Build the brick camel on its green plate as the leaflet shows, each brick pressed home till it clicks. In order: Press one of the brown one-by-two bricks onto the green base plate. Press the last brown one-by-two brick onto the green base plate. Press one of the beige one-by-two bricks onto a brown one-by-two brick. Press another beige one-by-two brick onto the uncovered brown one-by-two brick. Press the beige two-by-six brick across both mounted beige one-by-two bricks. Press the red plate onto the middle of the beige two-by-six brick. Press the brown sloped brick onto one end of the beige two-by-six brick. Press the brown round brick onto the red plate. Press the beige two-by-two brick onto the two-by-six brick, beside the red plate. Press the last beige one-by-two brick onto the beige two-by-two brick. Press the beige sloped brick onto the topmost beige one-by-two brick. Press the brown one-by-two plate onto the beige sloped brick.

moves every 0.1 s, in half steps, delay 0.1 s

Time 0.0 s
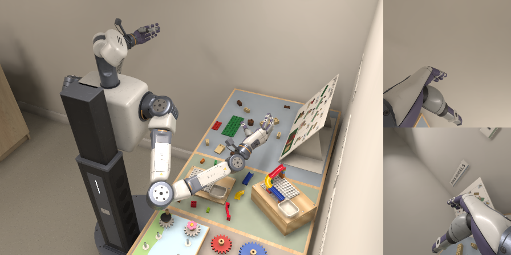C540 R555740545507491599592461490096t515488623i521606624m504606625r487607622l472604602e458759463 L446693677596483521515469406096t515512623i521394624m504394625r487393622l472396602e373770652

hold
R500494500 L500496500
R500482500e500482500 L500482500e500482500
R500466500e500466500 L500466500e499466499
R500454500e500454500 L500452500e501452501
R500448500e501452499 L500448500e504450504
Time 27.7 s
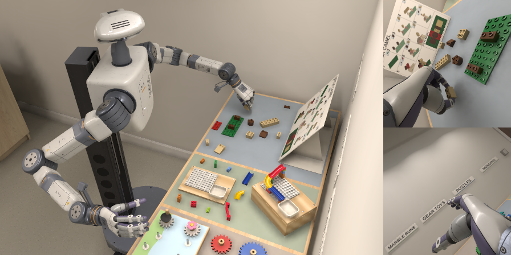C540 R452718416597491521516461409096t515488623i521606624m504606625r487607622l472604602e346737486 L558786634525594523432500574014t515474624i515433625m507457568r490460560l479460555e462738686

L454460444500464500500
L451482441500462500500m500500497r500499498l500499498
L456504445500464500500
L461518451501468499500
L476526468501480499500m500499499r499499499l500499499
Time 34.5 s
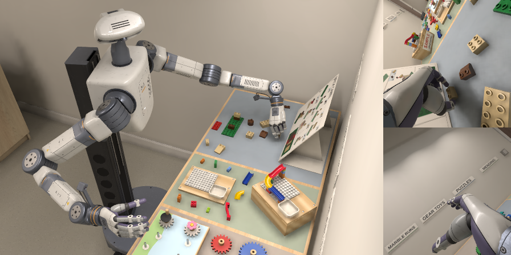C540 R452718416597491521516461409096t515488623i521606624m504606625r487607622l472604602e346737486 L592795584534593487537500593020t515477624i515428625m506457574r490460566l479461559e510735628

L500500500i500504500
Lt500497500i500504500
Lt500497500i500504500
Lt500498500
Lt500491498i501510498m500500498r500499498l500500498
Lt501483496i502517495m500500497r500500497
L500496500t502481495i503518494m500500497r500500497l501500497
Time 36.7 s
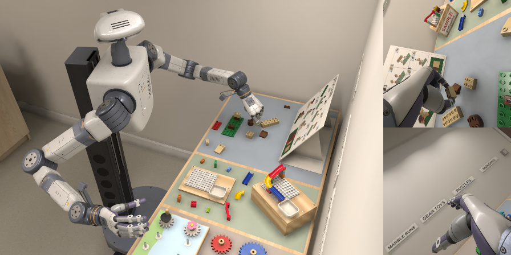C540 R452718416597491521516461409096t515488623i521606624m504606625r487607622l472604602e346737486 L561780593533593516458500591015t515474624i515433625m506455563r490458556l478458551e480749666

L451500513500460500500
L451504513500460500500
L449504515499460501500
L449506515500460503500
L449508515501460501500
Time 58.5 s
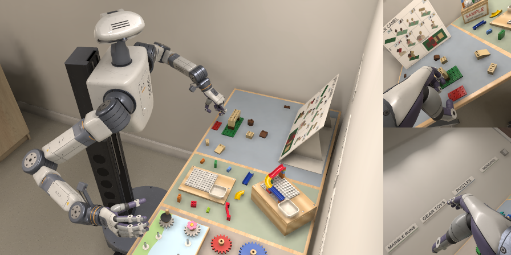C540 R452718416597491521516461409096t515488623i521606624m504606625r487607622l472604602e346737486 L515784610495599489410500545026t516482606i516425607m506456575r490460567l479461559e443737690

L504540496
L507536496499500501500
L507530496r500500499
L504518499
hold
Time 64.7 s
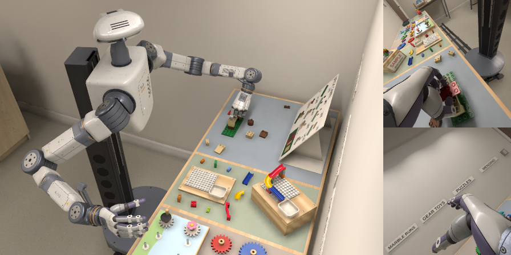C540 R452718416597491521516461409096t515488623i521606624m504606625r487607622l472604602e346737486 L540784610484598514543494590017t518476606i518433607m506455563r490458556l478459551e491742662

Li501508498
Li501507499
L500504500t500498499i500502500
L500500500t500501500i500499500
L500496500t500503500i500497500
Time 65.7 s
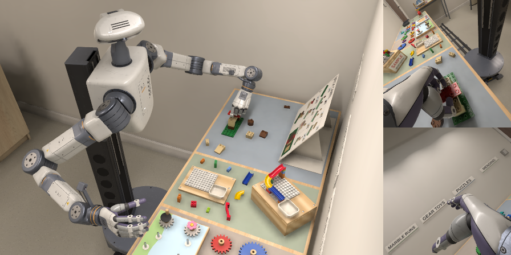C540 R452718416597491521516461409096t515488623i521606624m504606625r487607622l472604602e346737486 L540781610484598514543494590014t517474606i518434608m506457572r490460564l479461558e492741662

Lt500498500i500505500m500499502
L500502500i500505500
Lt500498500i501505500
L500504500t500497500i501505500
L500504500t500496500i501505500
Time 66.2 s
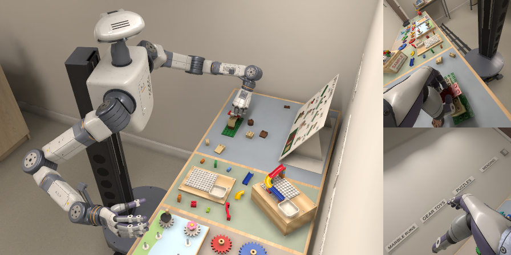C540 R452718416597491521516461409096t515488623i521606624m504606625r487607622l472604602e346737486 L540781610484598514543494590007t517470606i518440608m506456574r490460566l479461559e492741662

L500504500t500496500i500505500
L500504500t500496500i500505500
L500504500t500496500i500505500
L500506500t500497500
L500510500t500497500
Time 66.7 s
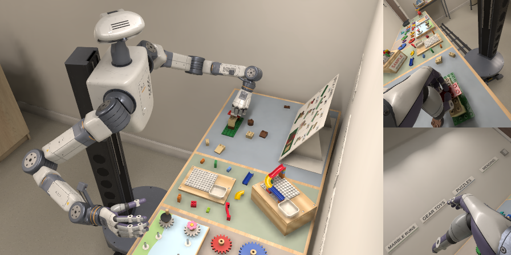C540 R452718416597491521516461409096t515488623i521606624m504606625r487607622l472604602e346737486 L540782610484598514543494590000t517464606i519448608m507456574r490460566l479461559e492741662

L500514500t500499499i500502499
L501520501t501495497i501506497m500500497r500500498l500500498
L501524501t501491495i502509495r500500497
L500526503t501491496i502509496m500500497r500500497l501500497
L501526504m500500497r500500497
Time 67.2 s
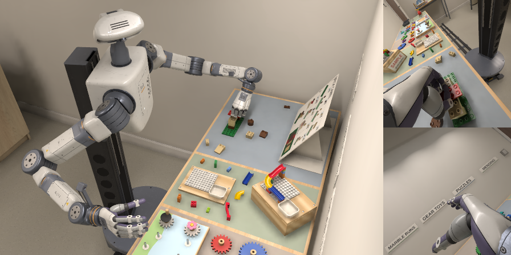C540 R452718416597491521516461409096t515488623i521606624m504606625r487607622l472604602e346737486 L540783609484598514543494590000t518462604i520451605m507456571r490460563l479461557e492742661

Li501507497m500500497r500500497l501499498
Lm500500497r500500497l500500498
Li501507497m500500497r500500497l500500498
L500522506m500500497l500500498
L500510506m500500497r500499497l500499498
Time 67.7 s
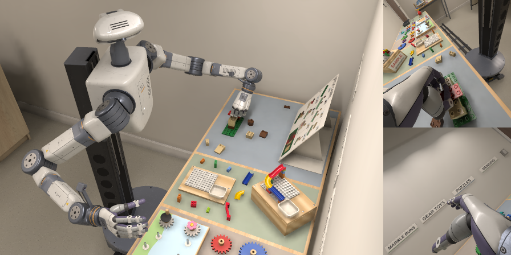C540 R452718416597491521516461409096t515488623i521606624m504606625r487607622l472604602e346737486 L540783609484598514543495590000t519462604i520451605m507456566r490460559l479460554e492742661

L500496506m500500497l500499498
L499480504m500499498
L500464503t500490496i501508496r500499499l500499499e506478511
L500454500i501508495m500499499l500499499e510466515
L499460499t501490495r500499499e510472513
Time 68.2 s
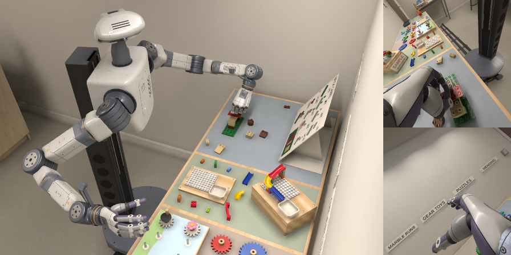C540 R452718416597491521516461409096t515488623i521606624m504606625r487607622l472604602e346737486 L540777610484598514543494590000t518461606i520451607m507455563r490459557l478458551e493738663

L499476499t501490494r500498499
hold
hold
Lt501492496i501507496m500500499r499499499l500499499
Lt501495497i501504498m500499498r499499498
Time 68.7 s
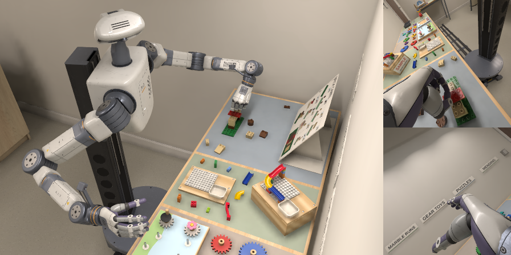C540 R452718416597491521516461409096t515488623i521606624m504606625r487607622l472604602e346737486 L540774610484598514543494590000t518461606i520451607m507455562r490457555l478458551e493736664

Lt500499502i499498505
Lt501514514i497479517m500501503r500501501
Lt494535519i496459519m500503507l501502502
Lt498546513i496451509m500502511r500502505l502504504
Lt500533503i498468499m499499508r500502509l501503507
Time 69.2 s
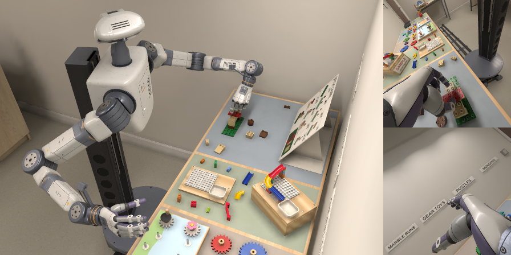C540 R452718416597491521516461409096t515488623i521606624m504606625r487607622l472604602e346737486 L540774610484598514543494590046t515494626i516410627m507457568r490458557l478460552e493736664

Lt501517498i499484496m499500506r500502508
Lt499508498m500500503
Lt499504499i500496499r500500502l500500502
Lr500500502
L506498497499494501500t500489501i500511501l501500502
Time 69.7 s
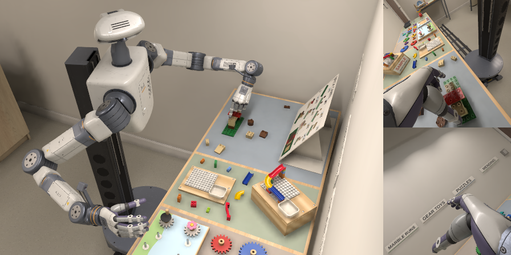C540 R452718416597491521516461409096t515488623i521606624m504606625r487607622l472604602e346737486 L540774610484598514543494590072t515512623i515394624m506456574r490460565l478461558e493736664

L518496490500480503500
L530494484500470503500t500486501i500515501
L534496480500464503500t500488500i500514500
L534498480499462504500t500488500i500514500
L534500480499462504500t500488500i500511500
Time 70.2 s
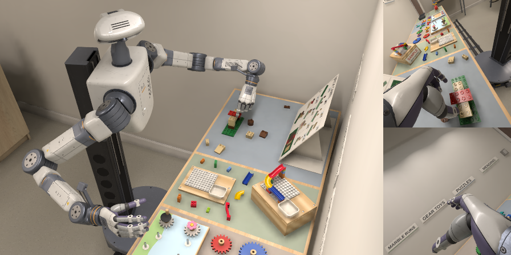C540 R452718416597491521516461409096t515488623i521606624m504606625r487607622l472604602e346737486 L546773606477597509519496598040t515492625i515417625m506456574r490460566l479461559e495737662

L535500481500462503500t500491500i500505500
L534502480500462503500t500497500i500503500
L534502480497462503500t500498500
L532504481497462503500t500500499i500502500
L532504481497462503500t500493499i500509499m500500498r500500498l500500499
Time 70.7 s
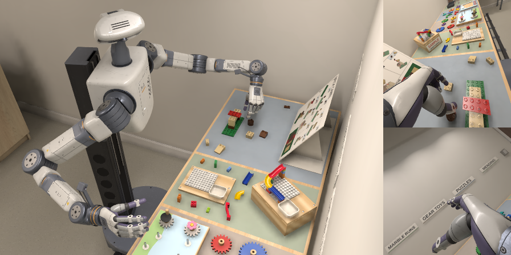C540 R452718416597491521516461409096t515488623i521606624m504606625r487607622l472604602e346737486 L555773600473596499484497599029t515484624i515424625m506456574r490460566l479461559e496738660

L532504481497462503500t500497500i500503500m499500500r500500499l499500500
L532506481497462503500t500500501i500498500m500500501r500501500l500500501
L534508480497462503500m500500501r500500501l500500501
L532510481499462501500
L532510481497462500500
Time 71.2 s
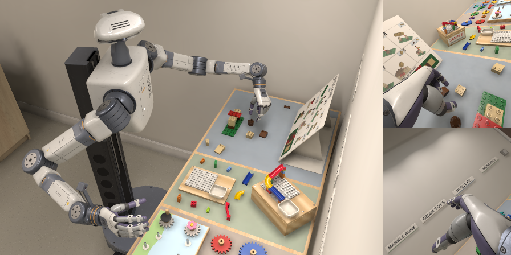C540 R452718416597491521516461409096t515488623i521606624m504606625r487607622l472604602e346737486 L564775594472595487451498587027t515483625i515424625m506456574r490460566l478461560e495740658

L531514480496462501500
L531518480496462501500
L531524480496462501500e494510494
L529532481496462501500
L525540486497470500500
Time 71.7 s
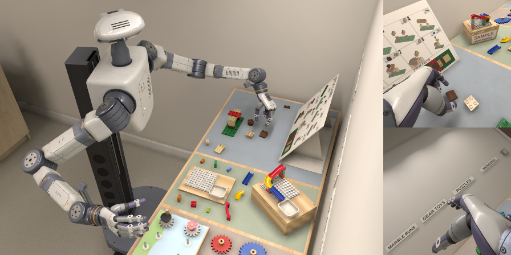C540 R452718416597491521516461409096t515488623i521606624m504606625r487607622l472604602e346737486 L572780589477594475426499568028t515483625i515424625m506456574r490460566l478461560e495743656

L515544490499482499500
L507534496500492500500
L501518499500496500500
hold
hold
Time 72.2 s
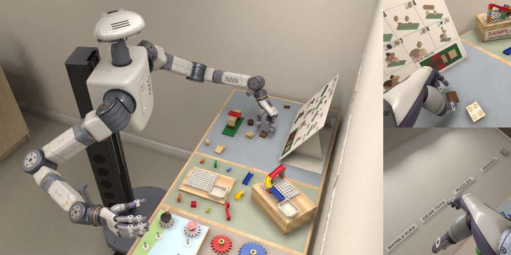C540 R452718416597491521516461409096t515488623i521606624m504606625r487607622l472604602e346737486 L575787587480594472419500558028t515483625i515424625m506456574r490460566l478461560e493746654

hold
L501518501
L501536501t500493499i500504500
L500540500
L500530500t500494500
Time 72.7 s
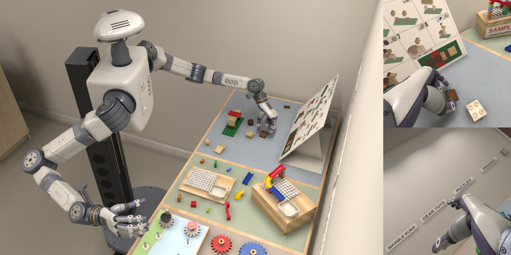C540 R452718416597491521516461409096t515488623i521606624m504606625r487607622l472604602e346737486 L575793588480594472419500558021t515478624i515427625m506456574r490460566l478461560e493748652

L500518500t500496500i500504500
Lt500497500
Lt500496500i500504500
Lt500501500i500499500
Lt500494499i500506499m500500499r500500499l501500499
Lt501486496i501514497m500500497r500500497l501500497
Lt501480494i502519495
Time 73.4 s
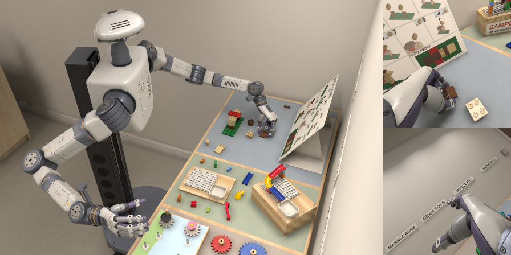C540 R452718416597491521516461409096t515488623i521606624m504606625r487607622l472604602e346737486 L575795588480594472419500558015t515474624i515431625m506457573r490460566l479461559e492749652

Lm500500497r500500497l501500497
L499496501500502500500t502481494i503519494m500500497r500500497l501499497
L499474501m500500497r500500497
L499450501500506500500m500500497r500500497l500500498
L496442504500518500500m500500497r500499497l500500498
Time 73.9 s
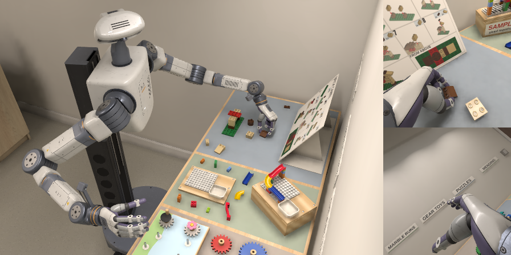C540 R452718416597491521516461409096t515488623i521606624m504606625r487607622l472604602e346737486 L575792588480594472419500559013t515472624i516431625m506456568r490460561l479460555e493747653

L492448509500530500500
L489460511500536500500m500500497r500499498l500499498
L487470513500540500500
L487478513499540501500
L489482511499538501500m500499498r499499499l500499499
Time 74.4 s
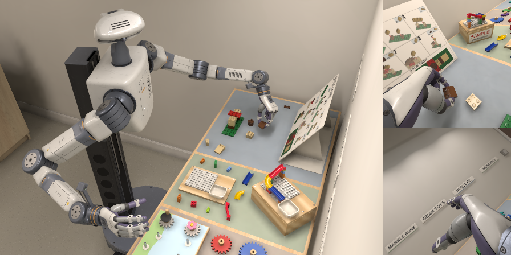C540 R452718416597491521516461409096t515488623i521606624m504606625r487607622l472604602e346737486 L572780591473594479440500580013t515472624i516431625m506456564r490459557l479459552e498741652

L489484511500538500500
L487486510501538501500
L486486511501540501500r500499499
L487488510500540500500
L489490511500538500500
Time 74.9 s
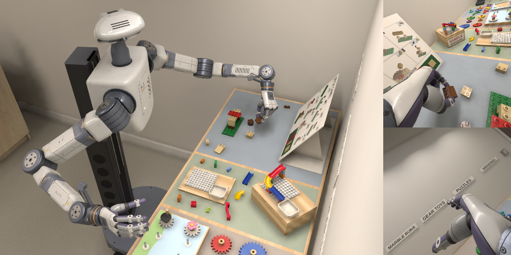C540 R452718416597491521516461409096t515488623i521606624m504606625r487607622l472604602e346737486 L569777594467594489468500595014t515472624i516431625m506455563r490458557l478459551e503737648

L487490513500538500500
L486490511500538500500
L486492511501538501500
L487494510501538501500
L487494510500538500500
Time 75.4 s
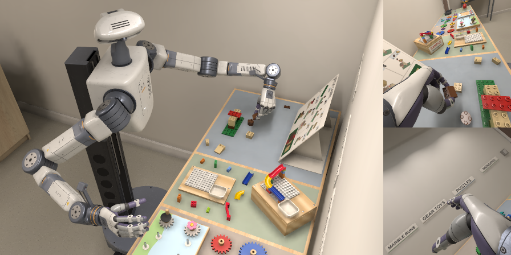C540 R452718416597491521516461409096t515488623i521606624m504606625r487607622l472604602e346737486 L565774598465594502506500600014t515472624i516431625m506455563r490458556l478459551e509731641

L486494511500540500500
L485494513501540501500
L486492511501538501500
L486494511499538501500
L486496511499538501500e511478489
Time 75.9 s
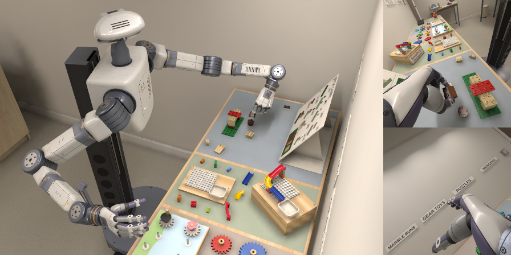C540 R452718416597491521516461409096t515488623i521606624m504606625r487607622l472604602e346737486 L561772601468594514541500591014t515472624i516431625m506455563r490458556l478459551e513727635

L485496510500538500500e510474498
L485496513500538500500e511466503
L485496513500538500500e513464504
L486496511501538501500e510464501
L486498511501538501500e507468501
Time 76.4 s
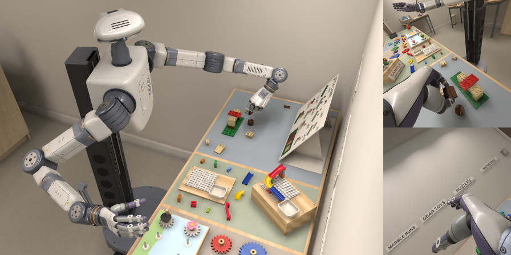C540 R452718416597491521516461409096t515488623i521606624m504606625r487607622l472604602e346737486 L558772605475594524570501572014t515472624i516431625m506455563r490458556l478459551e516718635

L485498513500538500500e510470504
L485498513500538500500e504472507
L485498513499538501500e501474507
L485498513499538501500e504478507
L485500513500538500500e500482511
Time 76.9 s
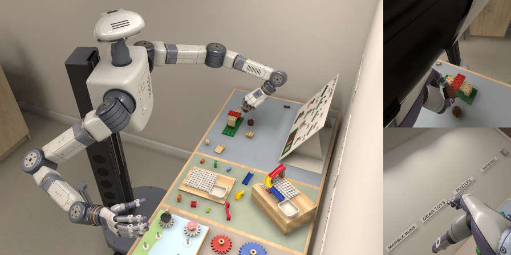C540 R452718416597491521516461409096t515488623i521606624m504606625r487607622l472604602e346737486 L554771609484594531590501543014t515472624i516431625m506455563r490458556l478459551e517711637

L485500513500538500500e500480511
L485498513500540500500e502472510
L483500512501540501500e501464507
L485500513501538501500e501462507
L485502513500538500500e501460507
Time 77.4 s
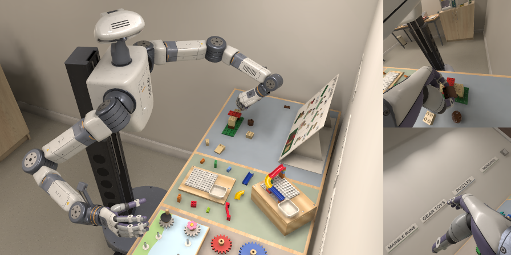C540 R452718416597491521516461409096t515488623i521606624m504606625r487607622l472604602e346737486 L550771612496593535600501508014t515472624i516431625m506455563r490458556l478459551e517703640

Re501500499 L485502513500538500500e500460506
L485502513500538500500e499466510
L483504514499538501500
L485506516500538500500
L486510514500536500500
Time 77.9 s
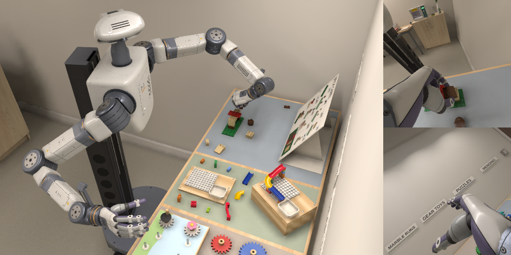C540 R452718416597491521516461409096t515488623i521606624m504606625r487607622l472604602e346737486 L547772616508594534596501473014t515472624i516431625m506455563r490458556l478459551e516696643

L487514513501532501500
L492520506501520501500
L497524503500508500500
L500518500
hold
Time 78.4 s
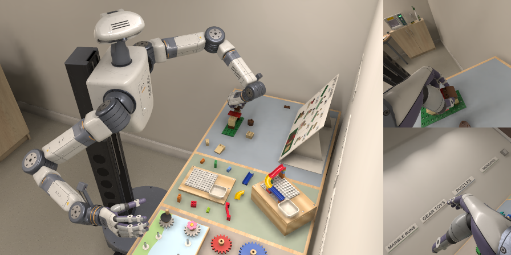C540 R452718416597491521516461409096t515488623i521606624m504606625r487607622l472604602e346737486 L545777618515594532589501455014t515472624i516431625m506455563r490458556l478459551e515698645

hold
hold
L497502500497498500500
L496506499497494500500
L494506497
hold
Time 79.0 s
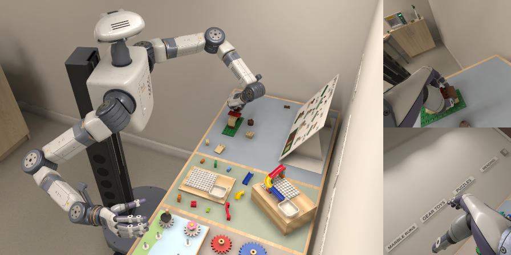C540 R452718416597491521516461409096t515488623i521606624m504606625r487607622l472604602e346737486 L544778618514594531590501457014t515472624i516431625m506455563r490458556l478459551e515698645

L499502499
L500504500
L500508500
L500512500
L500518500
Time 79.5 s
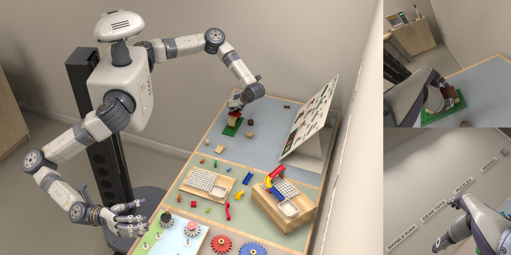C540 R452718416597491521516461409096t515488623i521606624m504606625r487607622l472604602e346737486 L544779617514594531590501457014t515472624i516431625m506455563r490458556l478459551e515699645

L500524500
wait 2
L500516503
hold
L501514501
L501506501e500498500
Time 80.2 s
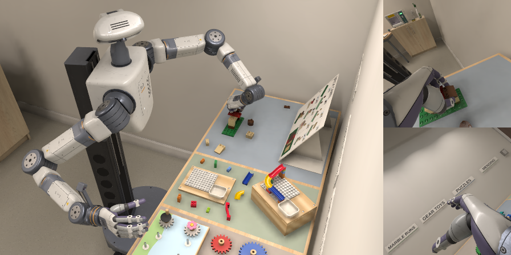C540 R452718416597491521516461409096t515488623i521606624m504606625r487607622l472604602e346738486 L544780617514594532590501457014t517472624i516432625m506455563r490458556l478459551e516700644

L501500501t501486497i501514497e499488501
L501498501t500495499i500505499
Lt500501500i500499500
Lt501503500i501497500
Lt501503500i501497500
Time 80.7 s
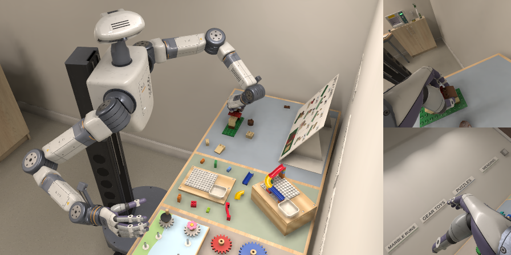C540 R452718416597491521516461409096t515488623i521606624m504606625r487607622l472604602e346737486 L544780617514594531590501457016t516474624i516431625m506455563r490458556l478459551e516699644

L500500500
Lt500503500i499500500m500500502r500501501l500501501
Lt499504500i499499500m500501506r500503503l501502503
Lr500502506l501502505
L500498500t499502500m500500506l500500504
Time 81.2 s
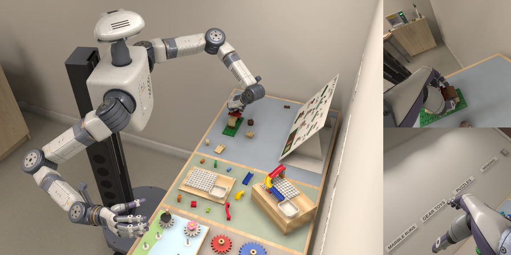C540 R452718416597491521516461409096t515488623i521606624m504606625r487607622l472604602e346737486 L544780617514594531590501457023t516479624i516427625m506456568r490460560l479461554e516699644

L500494500500498500500t499503500i499497500m500500506r500500503l500500502
L501478499500492500500r500500502l500500502
L506462497500484500500m500500503r500500502
L508464497500474500500r500500502l500500502
L511476497500464500500r500500502
